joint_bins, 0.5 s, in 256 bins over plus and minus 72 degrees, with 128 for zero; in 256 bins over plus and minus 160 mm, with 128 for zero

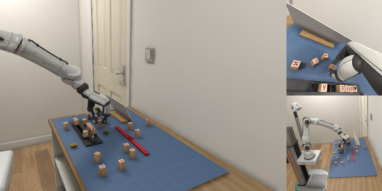R joints -27 8 115 -52 40 59, 600 200 47, 0 0 -100, 98 -21 0, 6, tips 21 47 176, 22 86 178, 9 62 104, -14 57 93, -30 55 84. Torso joints 359. Base. Camera 344 -891 489, 41 87 -26, 91 -42 3

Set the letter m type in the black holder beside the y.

128 126 127 130 131 124 0 128 132 127 129 123 127 128 128 124 128 129 123 128 129 124 128 128 128 128
